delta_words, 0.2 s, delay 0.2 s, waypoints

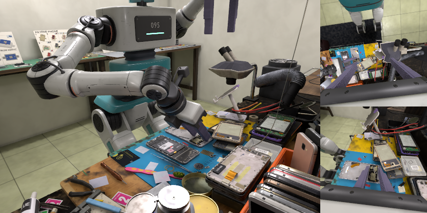R 112 319 590, 48 75 45, 69 0 -73, 36. L 197 25 757, 0 100 0, 71 0 70, 128. Camera 341, -1 36 93, 100 3 0

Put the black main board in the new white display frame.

R up 6 away 2 tipright 1 L right 0
